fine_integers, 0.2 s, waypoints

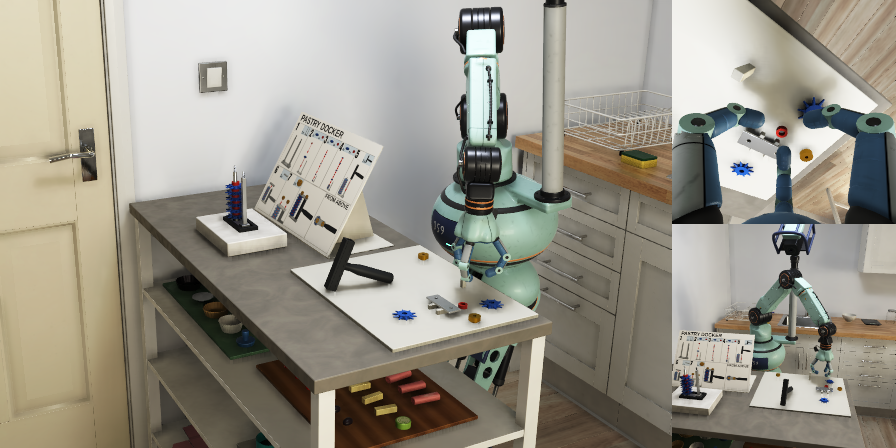R 309 416 925, 0 -1 -100, -4 100 -1, 47, tips 0 -32 133, 27 15 133, -27 15 132. Base. Camera 1498 1942 1717, -46 -82 -33, -88 48 1
30935,41608,92487,672,-31388,159,4657,0,-3161,13315,2715,1546,13269,-2693,1537,13192,0,0,0

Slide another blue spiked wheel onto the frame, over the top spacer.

29053,46069,89287,689,-31382,21,4706,0,-3219,13303,2773,1564,13196,-2765,1563,13169,22,-35,1
